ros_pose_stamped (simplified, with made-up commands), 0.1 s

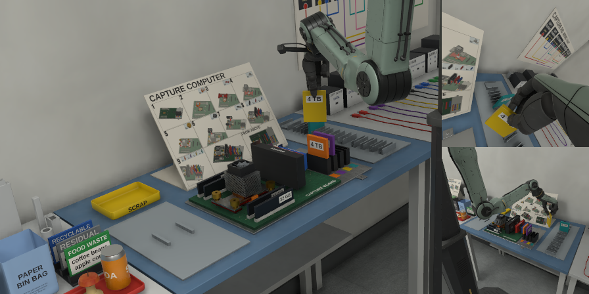R 549 -256 998, 8 -8 -99, 63 -77 11, 5, tips 20 45 148, 31 69 149, 8 68 150, -13 52 67. Base. Camera -603 1010 1493, 74 -57 -36, -64 -76 -11
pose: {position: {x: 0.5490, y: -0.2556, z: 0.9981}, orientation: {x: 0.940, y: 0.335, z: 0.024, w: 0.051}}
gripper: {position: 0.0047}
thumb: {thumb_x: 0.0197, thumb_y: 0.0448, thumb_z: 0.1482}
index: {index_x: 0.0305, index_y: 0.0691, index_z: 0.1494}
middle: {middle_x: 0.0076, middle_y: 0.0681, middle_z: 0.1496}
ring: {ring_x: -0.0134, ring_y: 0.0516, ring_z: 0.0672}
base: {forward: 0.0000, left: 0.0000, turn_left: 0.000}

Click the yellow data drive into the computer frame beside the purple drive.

pose: {position: {x: 0.5218, y: -0.2376, z: 0.9864}, orientation: {x: 0.963, y: 0.263, z: 0.016, w: 0.051}}
gripper: {position: 0.0000}
thumb: {thumb_x: 0.0202, thumb_y: 0.0583, thumb_z: 0.1437}
index: {index_x: 0.0294, index_y: 0.0625, index_z: 0.1469}
middle: {middle_x: 0.0072, middle_y: 0.0610, middle_z: 0.1465}
base: {forward: -0.0002, left: 0.0000, turn_left: 0.000}
